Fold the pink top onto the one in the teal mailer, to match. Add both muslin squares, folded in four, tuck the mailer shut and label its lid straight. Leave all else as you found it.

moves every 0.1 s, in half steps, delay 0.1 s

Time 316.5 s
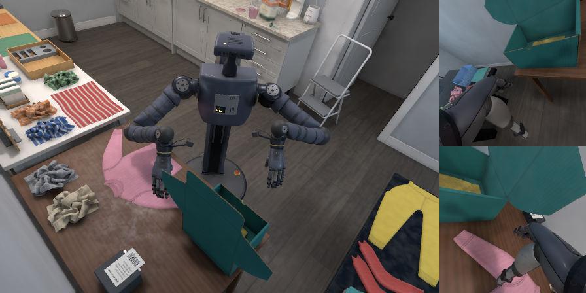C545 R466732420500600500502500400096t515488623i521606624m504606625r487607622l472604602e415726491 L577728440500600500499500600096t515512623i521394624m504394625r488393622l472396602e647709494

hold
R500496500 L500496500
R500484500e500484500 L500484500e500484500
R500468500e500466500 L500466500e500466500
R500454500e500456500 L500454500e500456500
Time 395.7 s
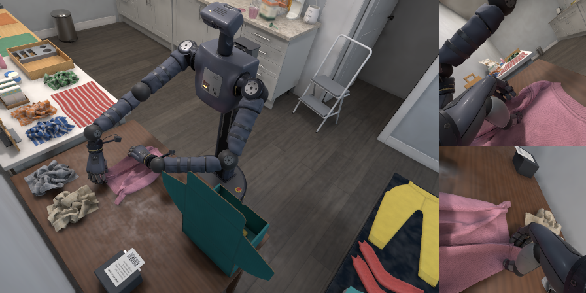C545 R389758445503599514513514402038t515520624i521573625m504573625r487573621l472575609e419694529 L422757478465586536564550442037t515479624i521427625m504427625r487427622l472425610e530718449

R502498499 Lt500498500i500499500r500502500l500502500
R504498498 L502500499t500492499i500502500m500502500r500504500l500504500
R508496494 L508498494499500498500t501487497i500505499m500504499r500505500l500505500
R514494488497500499500 L516494487t500491499i500504500m500503500
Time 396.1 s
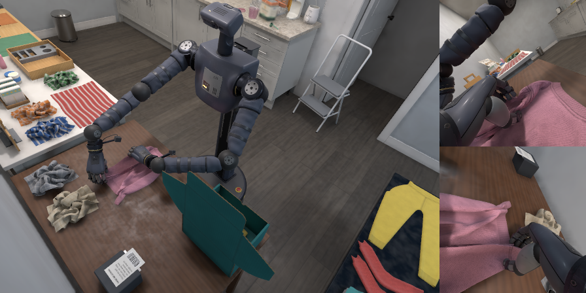C545 R389758444503599514513514402037t515521624i521573625m504573625r487573621l472575609e419694529 L423757477465587536564550441028t515472623i521429625m504429625r487431622l472429610e530718449

R517490485 L519492484499500498500t500497500r500503500l500503500
R516490487497500499500 L519494484498500496500t500502501m500501500r500503500
R515490486 L517494485m500502500r500503500l500503500
R514490488496500500500 L518494482496500497500t499510501i500497500m500497500r500494500l500494500
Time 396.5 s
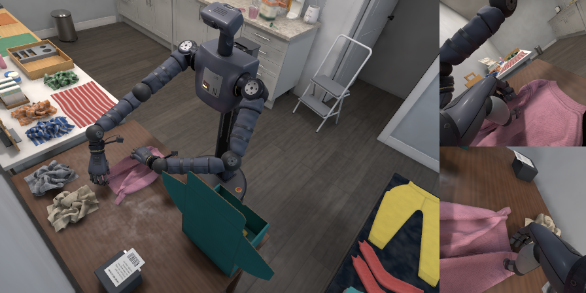C545 R393756441504599512513512402037t515521624i521573625m504573625r487573621l472575609e419694529 L426755474467588535565548441023t516469623i521431625m504431625r487434622l472431610e533717447

R512478494493500499500 L515482486492494493500e518474473
R508470503493502499500 L513468487487488488500
R508466507491504500500e472514539 L512462487487484487500
R511464508490504498500 L512462487486482485500
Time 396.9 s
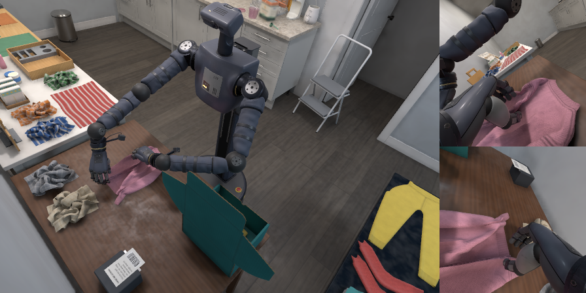C545 R395751440504600507512507401037t515521624i521573625m504573625r487573621l472575609e418697532 L429751470470592527571540442035t514478624i521428625m504428625r487428622l472426610e537712441

R510466506490502498500 L511462486486484485500
R507464510492504497500 L512464483487482487500
R506464535496510500500 L516468474491476487500
R505464563498518501500 L520468463495472487500
